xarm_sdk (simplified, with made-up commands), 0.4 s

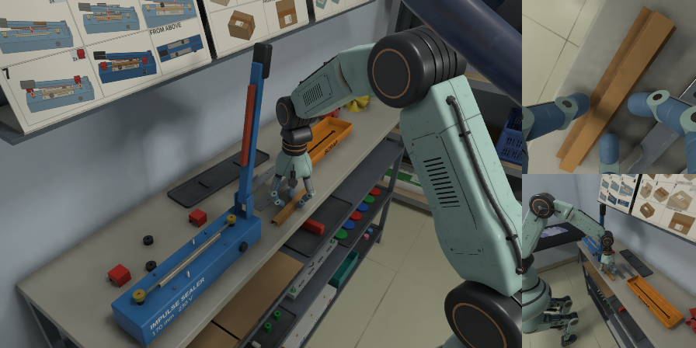R 441 -202 863, 0 0 -100, 100 1 0, 37, tips 0 -26 146, 23 13 146, -23 14 147. Base. Camera 50 498 1489, 47 -68 -57, -82 -58 1
arm.set_servo_cartesian([441.0, -202.1, 862.9, -179.7, -0.1, 90.7])
arm.set_gripper_position(222)
arm.move_thumb(0.0, -26.4, 146.3)
arm.move_index(22.7, 13.4, 146.3)
arm.move_middle(-23.2, 13.8, 146.9)
base.move(0.0, 0.0, 0.0)

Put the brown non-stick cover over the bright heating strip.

arm.set_servo_cartesian([440.4, -201.4, 858.0, -179.8, 0.0, 90.7])
arm.set_gripper_position(164)
arm.move_thumb(0.0, -21.4, 146.3)
arm.move_index(19.2, 10.9, 146.3)
arm.move_middle(-18.2, 10.3, 145.9)
